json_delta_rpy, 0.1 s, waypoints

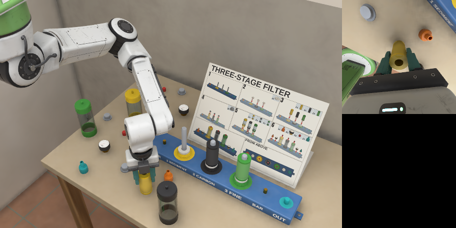R 446 -260 65, 0 0 -100, 61 -79 0, 40. Base. Camera -144 -689 1002, 65 35 -68, 45 -89 -3

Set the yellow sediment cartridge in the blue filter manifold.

{"arm": {"position": {"x": 12.4, "y": -4.2, "z": 66.3}, "rotation": {"roll": -0.1, "pitch": -0.4, "yaw": 0.0}, "grip": 0.39}, "base": {"forward": 0.5, "left": 0.5, "turn_left": 0.0}}
